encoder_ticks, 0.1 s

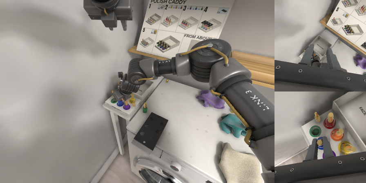R joints 100 1 -112 84 -46 -13 -43, 630 75 80, 45 34 -82, 60 -80 0, 15. L joints 148 8 -105 100 -71 4 -3, 565 38 469, 78 -8 -63, -11 -99 -1, 35. Torso joints 703. Base. Head -3 41. Camera 134 -4 556, 75 -4 -66, -5 -100 0
3191,2054,773,3002,1527,1902,1555,15,3731,2143,858,3184,1241,2097,2019,35,703,0,0,2048,2014,2518

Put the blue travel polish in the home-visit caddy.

3182,2054,769,3000,1533,1896,1550,12,3732,2143,858,3184,1241,2097,2019,35,703,0,0,2048,2015,2517
